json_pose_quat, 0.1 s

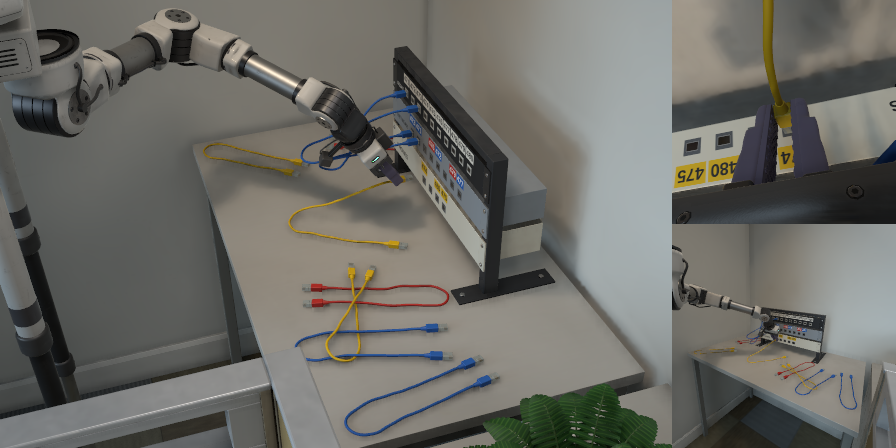R 870 15 103, 56 -1 -83, 2 100 0, 12. Base. Camera 298 -1448 1111, 23 78 -58, 95 -31 -4
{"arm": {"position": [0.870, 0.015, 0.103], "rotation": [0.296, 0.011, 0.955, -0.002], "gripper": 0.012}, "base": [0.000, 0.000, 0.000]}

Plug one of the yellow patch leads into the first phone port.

{"arm": {"position": [0.885, 0.014, 0.094], "rotation": [0.297, 0.011, 0.955, -0.002], "gripper": 0.000}}
